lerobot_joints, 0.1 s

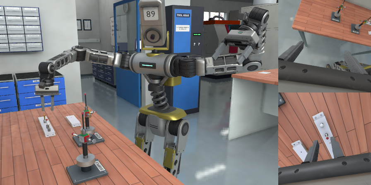R joints 107 41 -119 71 -73 74 -34, 562 -299 127, 9 1 -100, 86 -51 7, 33. L joints 82 122 -40 101 -50 95 -23, 239 491 400, 61 -29 -74, -37 -93 6, 110. Torso joints 474. Base. Camera 1138 839 486, -73 -64 -23, -66 75 -1
{"right_j1.pos": 106.9, "right_j2.pos": 40.8, "right_j3.pos": -118.7, "right_j4.pos": 70.7, "right_j5.pos": -73.4, "right_j6.pos": 73.6, "right_j7.pos": -34.4, "right_grip.pos": 30, "left_j1.pos": 82.0, "left_j2.pos": 121.8, "left_j3.pos": -40.5, "left_j4.pos": 100.6, "left_j5.pos": -49.7, "left_j6.pos": 94.9, "left_j7.pos": -23.3, "left_grip.pos": 100, "t1.pos": 473.8, "forward.pos": 0.0, "left.pos": 0.0, "turn_left.pos": 0.0}

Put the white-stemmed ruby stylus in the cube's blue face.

{"right_j1.pos": 101.9, "right_j2.pos": 38.4, "right_j3.pos": -118.0, "right_j4.pos": 62.5, "right_j5.pos": -71.9, "right_j6.pos": 76.0, "right_j7.pos": -49.1, "right_grip.pos": 30, "left_j1.pos": 82.1, "left_j2.pos": 121.8, "left_j3.pos": -40.5, "left_j4.pos": 100.6, "left_j5.pos": -49.7, "left_j6.pos": 94.9, "left_j7.pos": -23.4, "left_grip.pos": 100, "t1.pos": 473.8, "forward.pos": 0.0, "left.pos": 0.0, "turn_left.pos": 0.0}
